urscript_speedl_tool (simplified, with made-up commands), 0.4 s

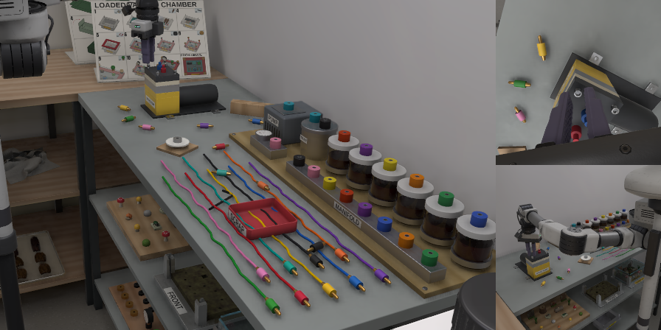R -277 524 1903, 0 100 0, 38 0 92, 16. Base. Camera 680, 2 41 91, 100 -5 0

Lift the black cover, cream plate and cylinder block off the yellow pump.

speedl(in_tool([-0.048, -0.007, -0.027, 0.00, 0.00, 0.64]), a=5)
rq_move(125)
set_base([0.000, 0.000, 0.000])
